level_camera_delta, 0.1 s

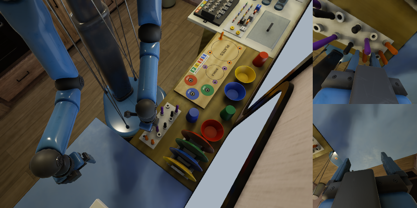R -312 728 52, 0 100 0, -75 0 -66, 94. L -60 855 259, 0 100 0, -33 0 -95, 34. Base. Camera 1671, -3 91 40, 100 3 0

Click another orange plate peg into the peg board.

R500500500 L500500500500500500466 B500500500
